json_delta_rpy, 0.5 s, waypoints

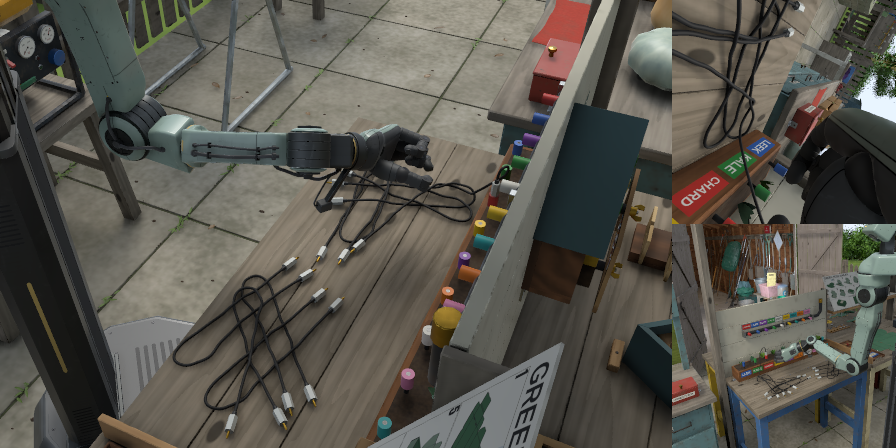R 637 -236 153, 84 -45 -29, 41 89 -20, 21, tips 22 29 129, 23 84 130, 8 53 89, -13 48 80. Base. Camera 163 -1175 980, 21 70 -68, 96 -29 0

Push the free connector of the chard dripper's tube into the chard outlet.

{"arm": {"position": {"x": -4.6, "y": 6.6, "z": -41.0}, "rotation": {"roll": 16.3, "pitch": 21.4, "yaw": 20.2}, "thumb": {"thumb_x": 0.0, "thumb_y": -0.2, "thumb_z": 0.2}, "index": {"index_x": 0.1, "index_y": 0.2, "index_z": 0.2}, "middle": {"middle_x": 0.0, "middle_y": 0.4, "middle_z": 0.7}, "ring": {"ring_x": 0.0, "ring_y": -0.6, "ring_z": 0.5}}}
